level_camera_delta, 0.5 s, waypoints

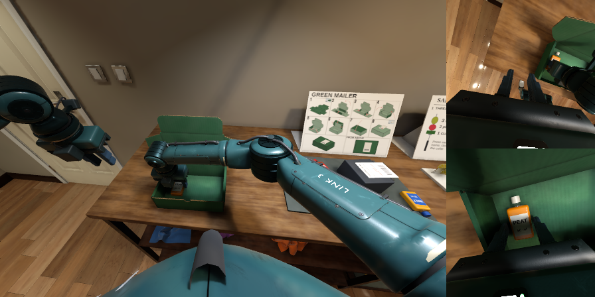R -179 495 347, 1 98 20, 100 0 -7, 52. L -337 304 291, -2 97 26, 100 0 8, 30. Base. Camera 532, 0 66 75, 100 0 0

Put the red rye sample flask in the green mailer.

R531412482499498500516 L500500500 B500500500
